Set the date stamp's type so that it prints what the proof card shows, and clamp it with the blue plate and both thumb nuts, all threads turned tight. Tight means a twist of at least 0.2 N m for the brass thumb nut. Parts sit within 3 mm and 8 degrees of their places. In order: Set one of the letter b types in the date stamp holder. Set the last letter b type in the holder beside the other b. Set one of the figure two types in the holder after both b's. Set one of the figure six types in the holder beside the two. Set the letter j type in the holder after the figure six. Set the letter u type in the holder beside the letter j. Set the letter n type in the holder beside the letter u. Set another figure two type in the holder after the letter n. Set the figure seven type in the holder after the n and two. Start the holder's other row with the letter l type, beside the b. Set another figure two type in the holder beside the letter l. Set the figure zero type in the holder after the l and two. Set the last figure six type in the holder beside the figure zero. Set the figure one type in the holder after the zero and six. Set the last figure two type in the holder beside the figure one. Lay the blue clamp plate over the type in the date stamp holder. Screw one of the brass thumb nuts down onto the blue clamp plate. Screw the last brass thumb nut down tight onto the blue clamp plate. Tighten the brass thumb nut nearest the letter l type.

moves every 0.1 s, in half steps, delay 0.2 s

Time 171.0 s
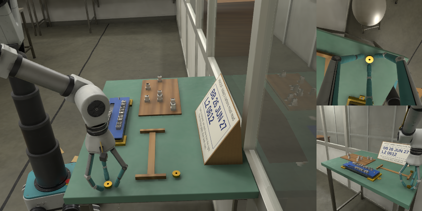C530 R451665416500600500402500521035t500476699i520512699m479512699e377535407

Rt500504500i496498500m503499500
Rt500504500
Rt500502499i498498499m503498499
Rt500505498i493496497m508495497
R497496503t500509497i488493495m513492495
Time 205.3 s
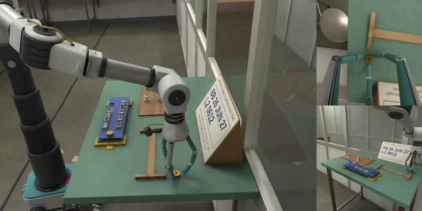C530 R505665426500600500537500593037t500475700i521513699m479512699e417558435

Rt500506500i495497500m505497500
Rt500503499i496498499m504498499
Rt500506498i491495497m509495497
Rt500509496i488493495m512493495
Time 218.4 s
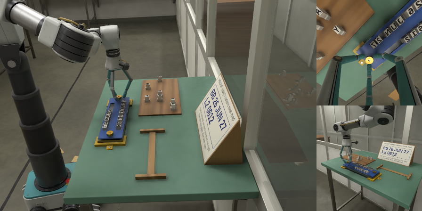C530 R443658546500600500408500460031t500479699i519511699m481511699e432563458

R499498501500434500500t500499500i501501500m500499500
Rt500503499i496498499m506497498
Rt500507498i490495497m511494496
Rt500509497i488493496m514493495
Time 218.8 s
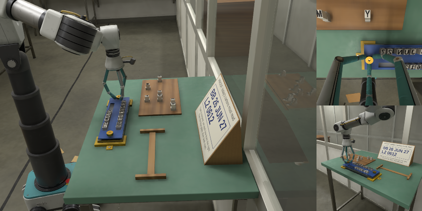C530 R443658546500600500451500413024t500483699i516509699m484510700e434558460

Rt500505499i493496498m509495497
R499496501500526500500
R497496500500574500500
R499498501500616500500t500505498
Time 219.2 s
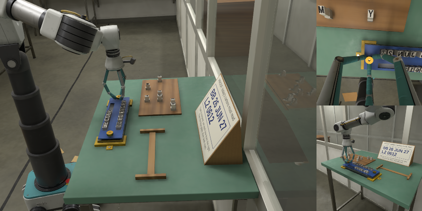C530 R443658546500600500456500410021t500484699i515508699m485509699e434558460

R499498501500638500500
R499498501499644499500i491497497m509493497
R499496501499644499500t500506498i489496496m510492496e483530492
R499496501500644497500t500507498i488495496m511491496
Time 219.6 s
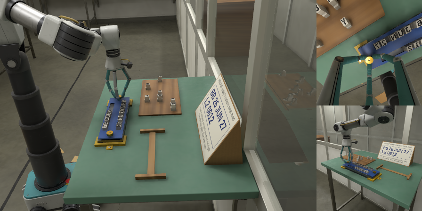C530 R443658546500600500409500458021t500484698i516508699m485509699e432563458

R499496501501644499500t500508498
R499498501501646499500i488494496
R499498501500646500500
R497498503500646500500m511491495e480534498
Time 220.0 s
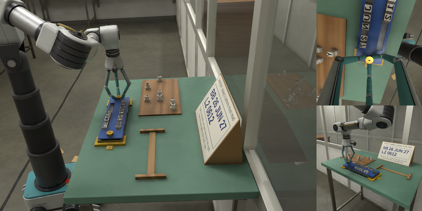C530 R443658546500600500406500534021t500484698i515508699m486509699e429569457

R499498501500644500500
R499498501499644499500
R499496501499644499500
R499496501500646500500
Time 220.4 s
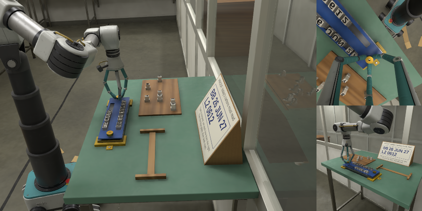C530 R443658546500600500478500597020t500484699i515508699m486509699e425575457

R499498501501646499500
R499498501501646499500e472538501
R499498501499644499500t500509497i487496496m509491496
R499498501499644499500
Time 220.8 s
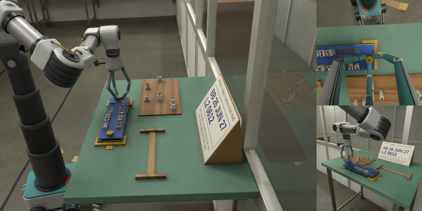C530 R443658546500600500562500579020t500484699i515508699m486509699e420583458

R499498501499644499500
R499496501500646497500t500508498i490496497m508492497
R499496501501646499500t500509497i489494496m510492496e462546514
R499498501501644499500i490494496
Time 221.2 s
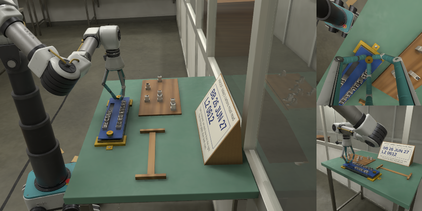C530 R443658546500600500599500513020t500483699i514509699m486507699e415591460

R499498501500644500500t500510497
R496498502499622499500t500505498i495497498m506496498
R497498503499582499500t500500501i500501500m500501500e475526515
R497498503499544499500t500499500i501501500m499500500
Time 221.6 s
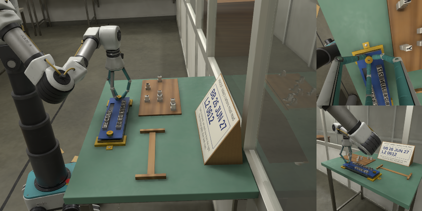C530 R443658546500600500565500424020t500483699i513508698m485507699e408600463

Rt500498500i501501500m498500500
Rt500498500i502501500m498500500
Rt500498500
R497498500t500499500
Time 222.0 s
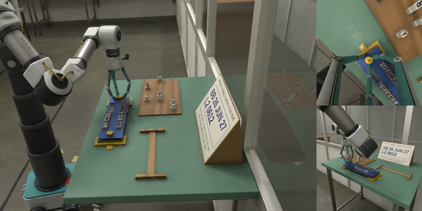C530 R443658546500600500541500409024t500482699i515509699m483509699e404604466

Rt500499500i501500500
Rt500499500i502501501m499501500
R499498501500492500500
R497498503500454500500
R499498501500410500500t500499500i501500500m500501500
R497498500500378500500
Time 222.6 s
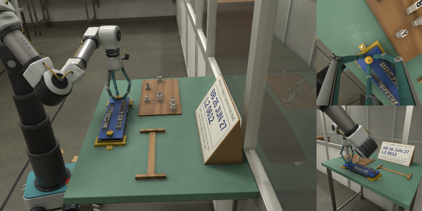C530 R443658546500600500541500409029t500479699i517511699m481510699e404604465

R499496501500368500500e543446469
R497496503500366500500
R499496501500366500500
R497498500499364501500
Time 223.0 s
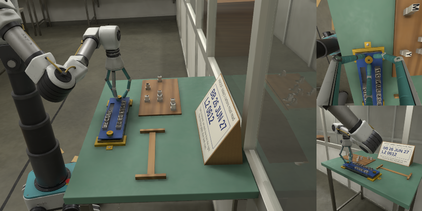C530 R443658546501600500582499443031t500478699i519511699m481511699e410597462

R497498500499364501500
R499498501499364501500
R497498500500366503500
R497498500499366501500e528454488
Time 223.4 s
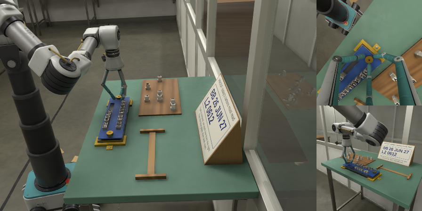C530 R443658546501600499594499533031t500478699i519511699m481511699e417589459

R496498502500366500500
R499498501500364500500
R499498501499364501500
R499498501499364501500
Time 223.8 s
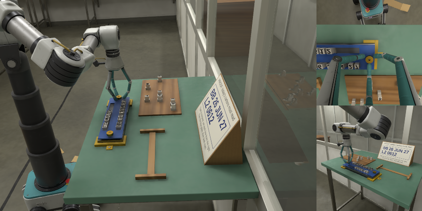C530 R443658546501600500540500592031t500478699i519511699m481511699e422581458

R497496503500366500500
R497496503500366500500
R497496503499364501500e521460498
R499498501499364501500
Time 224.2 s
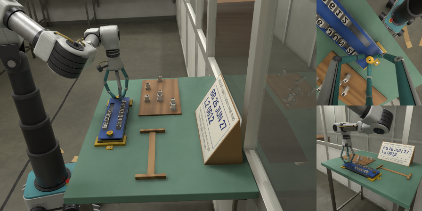C530 R443658546501600500459501591031t500478699i519511699m481511699e425575457

R499498501499364501500
R497498500500366500500
R497498500500366500500e517460500
R499498501500364500500
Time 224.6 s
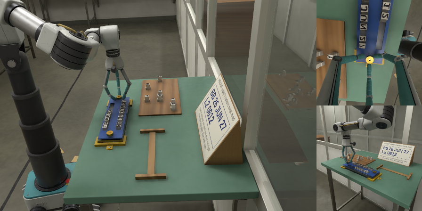C530 R443658546500600499405500531031t500478699i519511699m481511699e429569458

R497498503500364500500t500502500i498499500m502499500
R497498503500364500500t500504500i496498500m504498500
R496496502500372500500i496498500m504498500
R497496500500410500500t500504500i497498500m503498500
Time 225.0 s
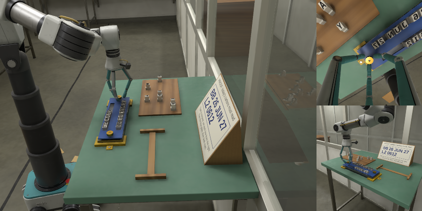C530 R443658546500600500413500450030t500479699i518511699m482511699e432562459

Rt500502499i496498498m505498498
Rt500506498i492495497m510495496
hold
R499498501m510497497
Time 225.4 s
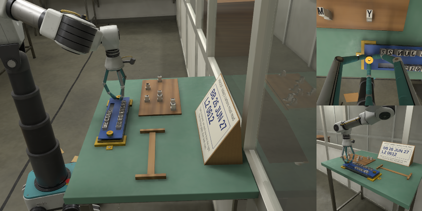C530 R443658546500600500455500411023t500483699i515509700m483508700e434558459

R499498501500508500500
R499498501500550500500
R499498501500596500500i493495497
R499498501500630500500
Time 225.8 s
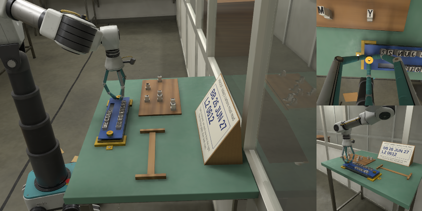C530 R443658546500600500454500411021t500483698i514508699m484507699e434558459

R499498501499640499500e484530491
R499498501499644499500i490495497m509494497
R499498501500644500500t500507498i488495496m510493496
R499498501500646500500t500508498i487494496m512492496
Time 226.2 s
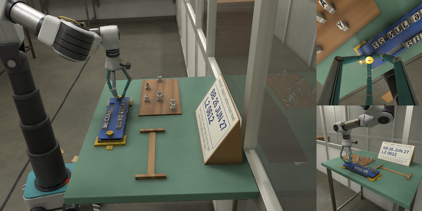C530 R443658546500600500409500458021t500483698i515508699m485509699e432563458

R499498499500646500500m511492496
R499498501500646500500
R499498501499644499500i486494495e481532493
R499498501499644499500
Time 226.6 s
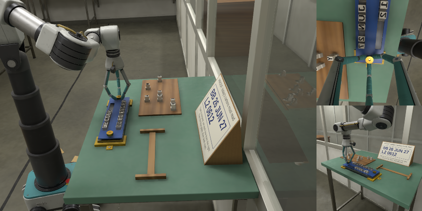C530 R443658546500600500416500554020t500484698i515508699m486508699e428570458

R499498501500644497500
R499498501501646499500
R499498501501646499500
R499498501500646500500
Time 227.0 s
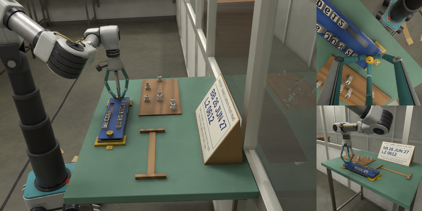C530 R443659546500600499477501597020t500484698i515508699m486508699e425576457

R499498501500644500500e473538502
R499498501500644500500
R499498501500644497500
R499498501499646499500t500504498i490498497m506496498
